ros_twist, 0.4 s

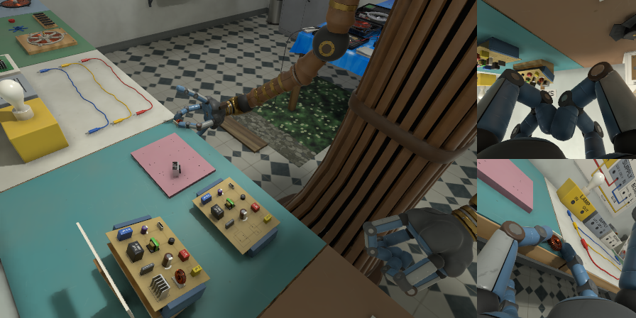R 460 -489 9, 100 -5 0, -5 -100 0, 23, tips 0 -22 179, 135 0 167, 0 21 179, -134 0 167. L 397 273 138, 73 -26 -63, -18 82 -54, 2, tips 0 9 97, 5 -5 106, 0 -13 125, -9 4 118. Base. Camera 756 315 652, -42 -58 -70, -84 53 6

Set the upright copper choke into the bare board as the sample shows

right_twist: {linear: {x: 0.000, y: 0.000, z: 0.004}, angular: {x: -0.01, y: 0.02, z: 0.04}}
right_gripper: {position: 0.008}
right_thumb: {thumb_x: 0.000, thumb_y: 0.000, thumb_z: 0.000}
right_index: {index_x: -0.014, index_y: 0.000, index_z: 0.011}
right_middle: {middle_x: 0.000, middle_y: 0.000, middle_z: 0.000}
right_ring: {ring_x: 0.024, ring_y: 0.000, ring_z: 0.014}
left_twist: {linear: {x: 0.000, y: 0.000, z: 0.000}, angular: {x: 0.00, y: 0.00, z: 0.00}}
left_gripper: {position: 0.004}
left_thumb: {thumb_x: 0.000, thumb_y: 0.000, thumb_z: 0.003}
left_index: {index_x: 0.008, index_y: -0.003, index_z: -0.003}
left_middle: {middle_x: 0.000, middle_y: 0.000, middle_z: 0.000}
left_ring: {ring_x: 0.010, ring_y: 0.000, ring_z: 0.000}
cmd_vel: {linear: {x: 0.000, y: 0.000}, angular: {z: 0.000}}
